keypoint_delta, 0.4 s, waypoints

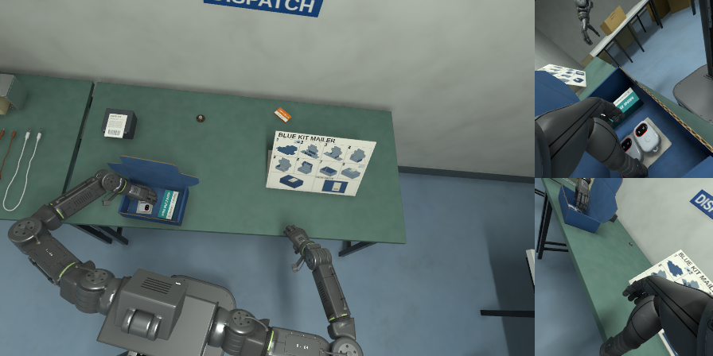R 248 1274 233, -1 100 3, -45 -4 89, 75, tips 13 -5 104, 18 83 105, 3 83 105, -10 84 102, -23 81 90. L -354 1376 407, 0 100 0, -99 0 13, 74, tips 13 4 104, 18 -83 105, 3 -83 105, -11 -83 102, -23 -83 88. Base. Camera 2227, 11 93 36, 99 -12 0

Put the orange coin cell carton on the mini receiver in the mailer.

R500500500501499495497499503i500500500m500499500r500500500l499503499 L479412490505501490498500509t500500500i500500500m500500500r500501500l500500500 B499500501
